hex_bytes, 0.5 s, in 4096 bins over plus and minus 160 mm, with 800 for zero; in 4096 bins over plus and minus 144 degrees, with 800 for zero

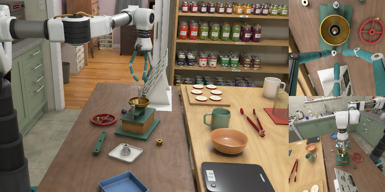R 2 462 1396, -2 100 -1, -69 -1 73, 31, tips 0 -22 199, 19 11 200, -19 11 199. Base. Camera 700, 1 37 93, 100 -3 0

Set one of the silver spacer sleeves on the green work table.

7998149467FF807817D2D800800800800800800800800800800800800
